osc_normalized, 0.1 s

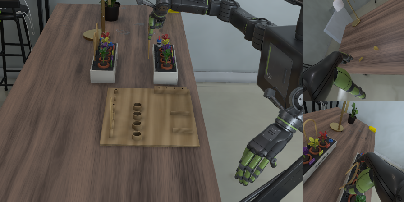R 381 -698 218, 20 -4 -98, -23 -97 -1, 45, tips 15 7 124, 15 89 125, 6 45 63, -10 43 56, -22 42 51. L 367 421 259, 0 0 -100, -96 -26 0, 96, tips 15 12 123, 21 -106 124, 4 -106 125, -13 -107 122, -28 -104 102. Base. Camera 899 1297 1008, -23 -84 -49, -97 24 3

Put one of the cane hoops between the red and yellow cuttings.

[-0.083, -0.128, 0.008, 0.000, 0.000, 0.000, 0.38, 0.000, 0.000, 0.000, 0.000, 0.000, 0.000, 0.000, 0.000, 0.000, 0.000, 0.000, 0.000, 0.000, 0.000, 0.000, 0.000, 0.000, 0.000, 0.000, 0.000, 0.000, -1.00, 0.000, 0.000, 0.000, 0.000, 0.000, 0.000, 0.000, 0.000, 0.000, 0.000, 0.000, 0.000, 0.000, 0.000, 0.000, 0.000, 0.000, 0.000]
